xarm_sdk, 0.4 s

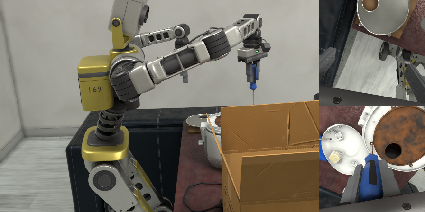R 509 13 322, 2 1 -100, -83 -55 -3, 24. L 287 391 241, 0 0 -100, 0 -100 0, 110. Base. Camera 97 -1621 817, 3 94 -33, 100 -6 -7
right.set_servo_cartesian([509.4, 13.0, 322.5, -178.4, -0.1, -56.4])
right.set_gripper_position(185)
left.set_servo_cartesian([286.8, 390.6, 241.1, 180.0, -0.1, 0.1])
left.set_gripper_position(850)
base.move(0.0, 0.0, 0.0)

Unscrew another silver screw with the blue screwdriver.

right.set_servo_cartesian([512.6, 11.6, 316.6, -178.6, 0.1, -5.2])
right.set_gripper_position(0)
left.set_servo_cartesian([287.4, 390.6, 240.9, 180.0, 0.0, 0.1])
